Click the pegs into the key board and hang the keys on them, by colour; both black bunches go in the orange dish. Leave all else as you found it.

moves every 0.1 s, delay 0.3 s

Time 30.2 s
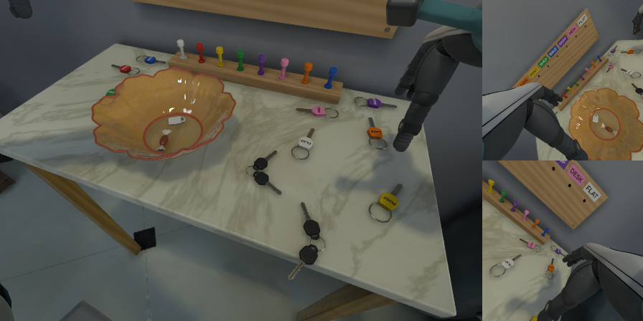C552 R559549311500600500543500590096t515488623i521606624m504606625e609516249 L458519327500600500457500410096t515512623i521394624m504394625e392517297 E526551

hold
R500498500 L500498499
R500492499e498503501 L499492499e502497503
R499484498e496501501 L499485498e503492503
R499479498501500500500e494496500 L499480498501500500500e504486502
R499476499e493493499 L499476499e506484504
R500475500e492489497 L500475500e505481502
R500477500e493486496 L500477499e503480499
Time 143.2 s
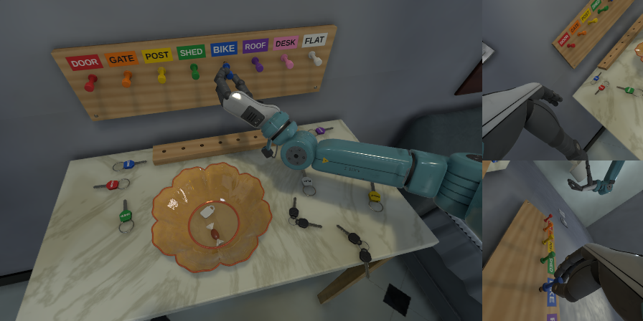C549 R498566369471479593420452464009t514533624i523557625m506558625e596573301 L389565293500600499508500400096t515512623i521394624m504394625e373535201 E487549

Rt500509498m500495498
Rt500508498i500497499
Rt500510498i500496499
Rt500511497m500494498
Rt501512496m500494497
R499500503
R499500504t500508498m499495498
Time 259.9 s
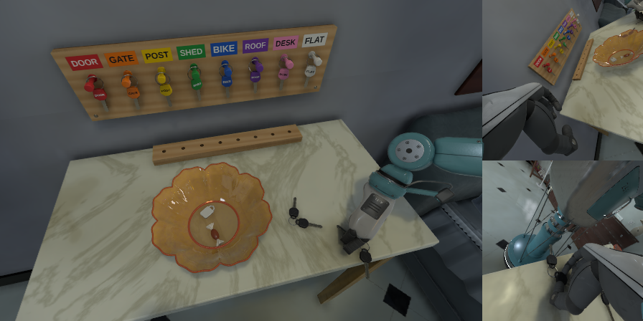C549 R567624302500600500429500429009t517529607i518563608m506544568e630545281 L389566293500600499459500409020t517478606i517428608m506456574e373536204 E487549

R498462500500497500500
R495462501500489501500
R489463503500483502500
R480466505500481502500
R472469506500481502500e478492533
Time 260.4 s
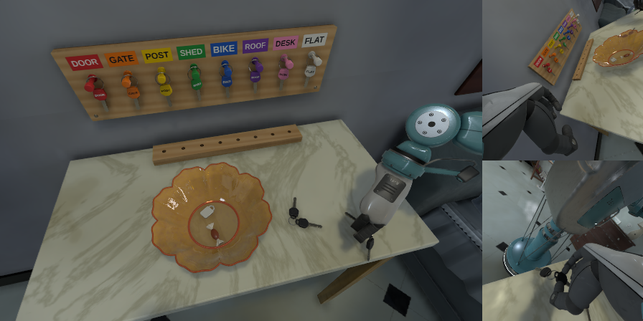C549 R567608302500600500432500427009t517529607i518563608m506544565e631542278 L389566293500600500459500409020t517478606i517428608m506456574e373536204 E487549

R466473507500480502500
R460476509500480502500
R455479510500481502500
R451481510500481502500
R449485510500481502500e447492536
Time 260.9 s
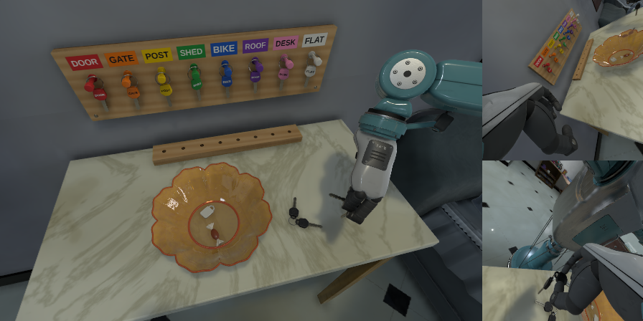C549 R551590305495600500465498406009t517529607i518563608m506543565e618538295 L389566293500600499459499409020t517478606i517428608m506456574e373536204 E487549

R448488511501481502500e441492532
R448491511501481503500e440494526
R448494511501481503500e439497520
R451498510501481503500e440499514
R454501509501481502500e442500508
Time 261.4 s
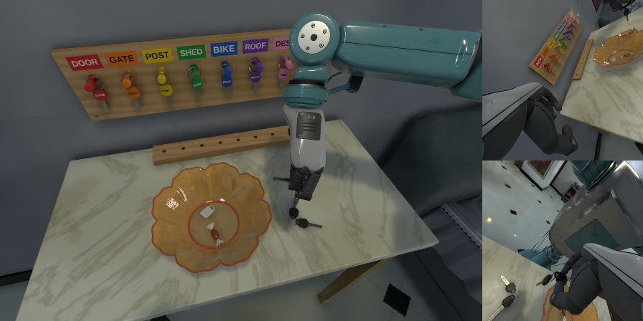C549 R526583310493600498497498400009t517529607i518563608m506543565e595535311 L389566293500600500459500409020t517478606i517428608m506456574e373536204 E487549

R459503508501481502500e444501504
R465506507500481502500e451503499
R472510507501483502500
R481516505502487500500
R493526504504493495500
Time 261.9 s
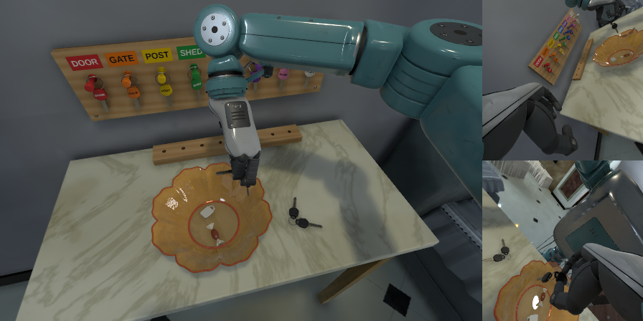C549 R502583315490599495532498405009t517529607i518563608m506543565e563534317 L389566293500600499459499409020t517478606i517428608m506456574e373536204 E487549

R501533503505498491500
R503534502505500491500
R502530501504500493500e490510497
R501525500e494508498
R496518498500500501500
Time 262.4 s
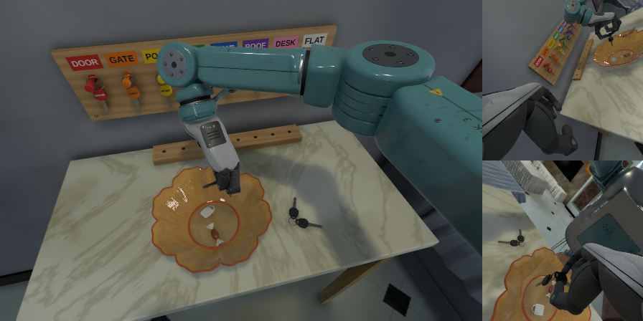C549 R496597317500600499546499411009t517529607i518563608m506543565e546541315 L389566293500600499459500409020t517478606i517428608m506456574e373536204 E487549

R486512493497500507500
R477510488495500511500
R472513485495500511500
R471516484496500509500
R472516486497500506500
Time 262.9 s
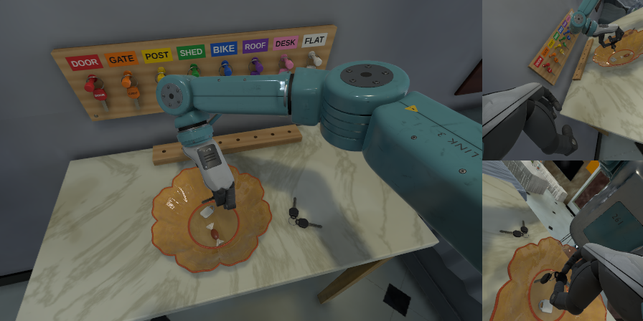C549 R491607315494600497547500412009t517529607i518563608m506543565e543547314 L389566293500600500459500409020t517478606i517428608m506456574e373536204 E487549

R477517489499500504500
R487522493503500504500
R497526497506500505500
R503523501507500505500
R504517502506500505500
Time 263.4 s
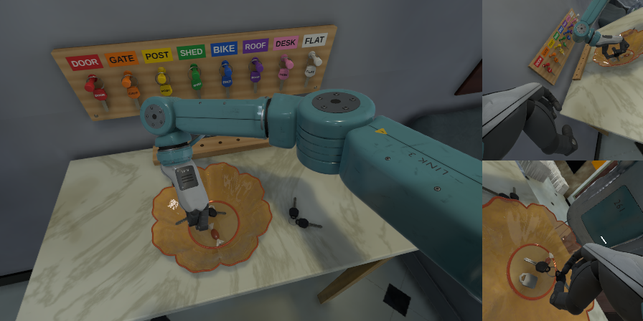C549 R479615308484598493547501412009t517529607i518563608m506543565e536553310 L389566293500600500459500409020t517478606i517428608m506456574e373536204 E487549

R504510502505500504500
R504505501504500503500
hold
hold
hold
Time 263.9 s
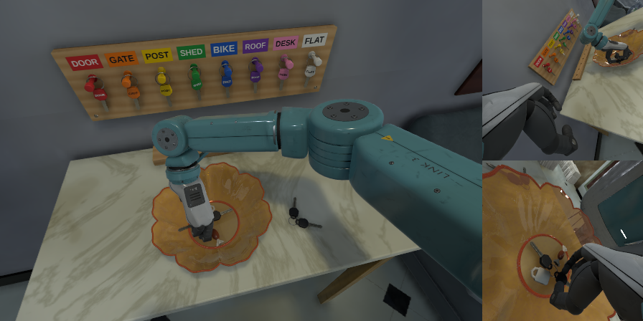C549 R479624309476597503546514412009t517529607i518563608m506543565e541557311 L389566293500600500459500409020t517478606i517428608m506456574e373536204 E487549

Rt500501499i500497499
Rt500501500i500499500
Rt500499500i500501500
Rt500498500i500502500
Rt500497501i500503500
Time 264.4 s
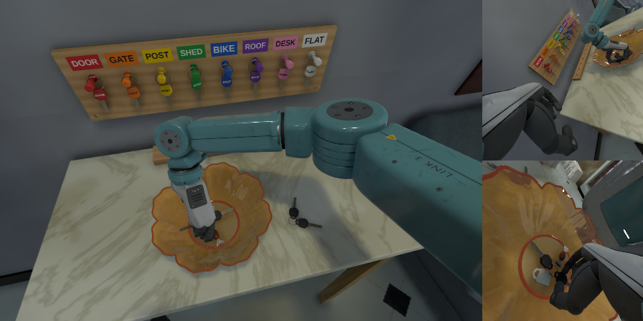C549 R480624309475597504546516413009t517529607i518563608m506543565e543557311 L389566293500600500459500409020t517478606i517428608m506456574e373536204 E487549

Rt500497501i500503500
Rt500497500i500504500
Ri500504500
hold
Ri499502500
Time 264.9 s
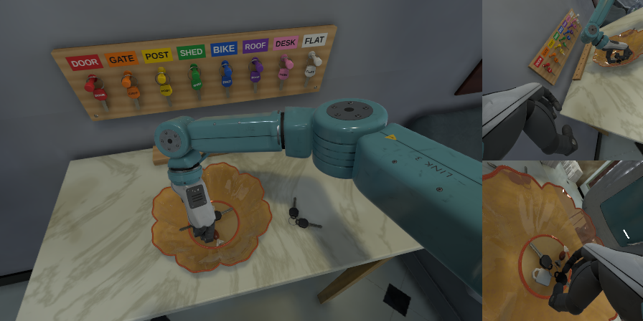C549 R480624309475597504546516413014t517526607i518567608m506543565e543557311 L389566293500600500459500409020t517478606i517428608m506456574e373536204 E487549

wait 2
R500498500
R500494500
R500486500m500500503
R500473500i500499500m500500505
R500467500500502500500t499499500i500501500m500500506
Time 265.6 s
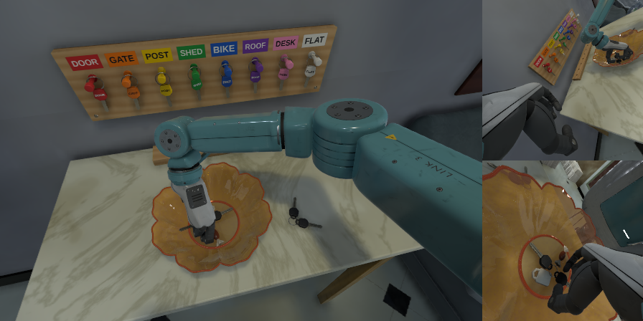C549 R480624309475597504546516413017t517525607i517570608m506543565e543557312 L389566293500600500459500409020t517478606i517428608m506456574e373536204 E487549

R501474500499508500500m500500505
R503483500498514500500i500501500m500500504
R504487501497517500500
R506487502497519499500
R509488501497519499500
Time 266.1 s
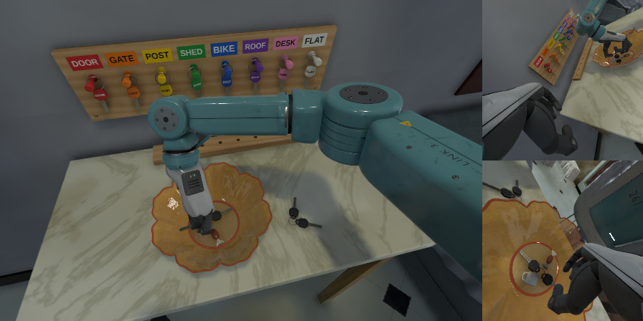C549 R480612309476597505542515410018t517524607i517570608m506543571e546552314 L389566293500600500459500409020t517478606i517428608m506456574e373536204 E487549

R512490502497519499500
R514492502497519500500e526496504
R515493502497519500500
R517494503497519499500
R518495503497519499500
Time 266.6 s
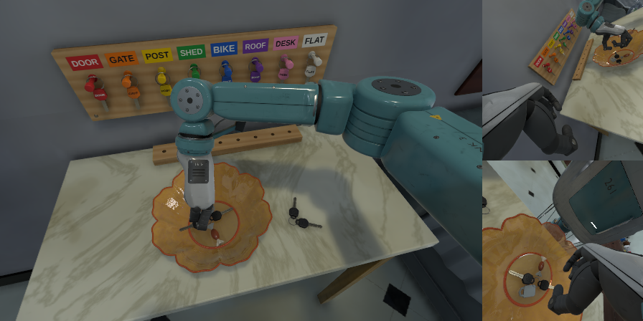C549 R485605310480598509506510401018t517524607i517571608m506543574e559550316 L389566293500600500459500409020t517478606i517428608m506456574e373536204 E487549

R520497503497518499500
R521498504497518500500
R522499504497519500500
R522499504497519499500e533496493
R523500504497519499500
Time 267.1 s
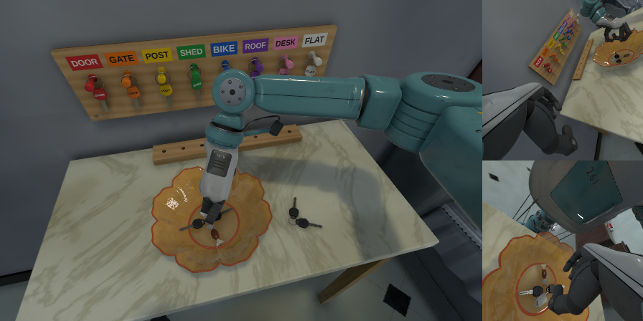C549 R495602312484598510471505404018t517524607i517571608m506543574e576550316 L389566293500600500459500409020t517478606i517428608m506456574e373536204 E487549

R523502505498519499500
R524504505498519499500
R524504504497518499500
R524504504497518500500
R524505504497519500500
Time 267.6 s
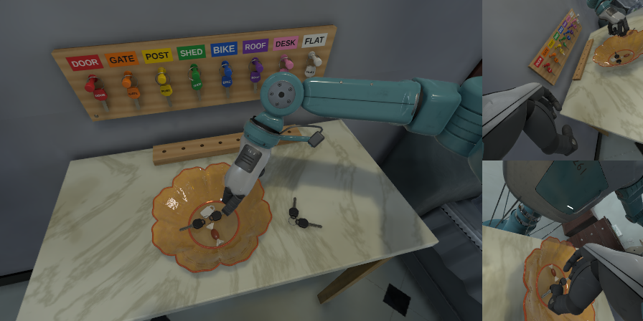C549 R507603314489599511439502420018t517524607i517571608m506543574e593549311 L389566293500600500459500409020t517478606i517428608m506456574e373536204 E487549

R523505504497519499500
R522506504497519499500
R522507504498519499500e523495484
R521508504498519499500
R519507504497519499500
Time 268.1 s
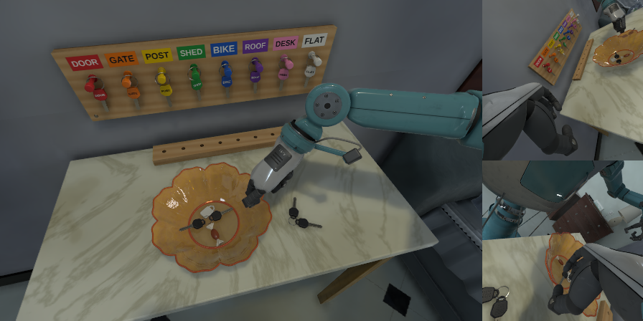C549 R518605316493599509418499443018t517524607i517571608m506543574e606549304 L389566293500600500459500409020t517478606i517428608m506456574e373536204 E487549

R518508504497519500500
R517509504497519500500
R515509503498518499500
R513509502498518499500
R511509502497519499500
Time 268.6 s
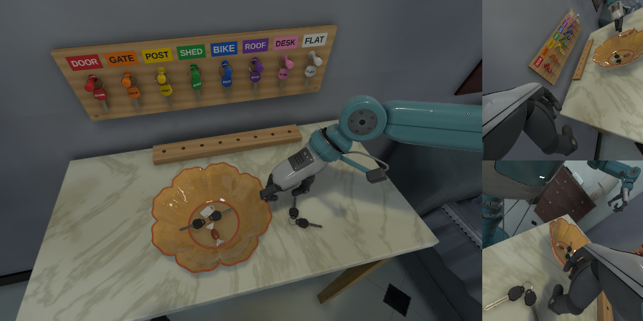C549 R530609318497600505402498479018t517524607i517571608m506543574e619548294 L389566293500600500459500409020t517478606i517428608m506456574e373536204 E487549

R509509502497519499500
R507509502498517500500
R504509501499512500500
R502507500499507500500
hold
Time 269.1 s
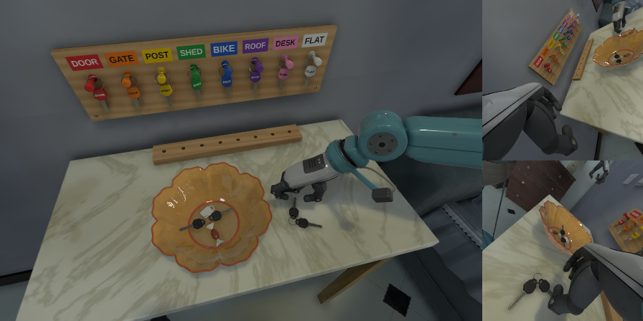C549 R536614320500600501401500513018t517524607i517571608m506543574e624548288 L389566293500600500459500409020t517478606i517428608m506456574e373536204 E487549

hold
hold
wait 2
R500510498
R499520496500499500500
R499522496
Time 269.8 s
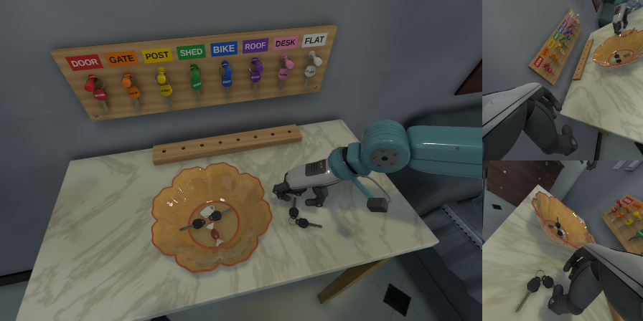C549 R537616320499600500403500522018t517524607i517571608m506543574e624549288 L389566293500600500459500409020t517478606i517428608m506456574e373536204 E487549

R499518497t500503500i500497500e496503504
R499512498t501505500i501495500e497501503
R500507499
R500505499i501495500
Ri500495500
